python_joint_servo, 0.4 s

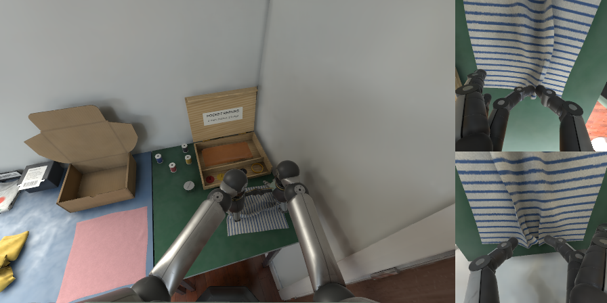R joints 6 2 -6 92 -5 -98 -1, 501 -213 29, 1 -5 -100, 98 20 0, 44, tips 0 -32 145, 23 102 129, 0 30 147, -23 101 130. L joints 9 -7 -32 89 -6 -99 53, 454 -24 46, 1 0 -100, -97 -24 -1, 0, tips 0 16 144, 23 -80 145, 0 -1 145, -23 -78 145. Torso joints 847. Base. Head 0 49. Camera 132 -1 790, 65 0 -76, 0 -100 0
right.servo_j([0.111, 0.030, -0.100, 1.614, -0.096, -1.715, -0.014])
right.gripper.move(0.044)
right.move_thumb(0.000, -0.032, 0.145)
right.move_index(0.023, 0.102, 0.129)
right.move_middle(0.000, 0.030, 0.147)
right.move_ring(-0.023, 0.101, 0.130)
left.servo_j([0.163, -0.118, -0.566, 1.546, -0.100, -1.735, 0.919])
left.gripper.move(0.000)
left.move_thumb(0.000, 0.016, 0.144)
left.move_index(0.023, -0.080, 0.145)
left.move_middle(0.000, -0.001, 0.145)
left.move_ring(-0.023, -0.078, 0.145)
torso.move(0.847)
base.move(0.000, 0.000, 0.000)
head.move(0.001, 0.856)

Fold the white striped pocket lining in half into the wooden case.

right.servo_j([0.111, 0.030, -0.100, 1.615, -0.096, -1.715, -0.014])
right.move_index(0.023, 0.103, 0.129)
right.move_ring(-0.023, 0.103, 0.129)
left.servo_j([0.162, -0.117, -0.567, 1.544, -0.100, -1.731, 0.919])
left.move_thumb(0.000, 0.006, 0.141)
left.move_index(0.023, -0.080, 0.144)
left.move_middle(0.000, 0.012, 0.139)
left.move_ring(-0.023, -0.079, 0.144)
head.move(-0.002, 0.856)
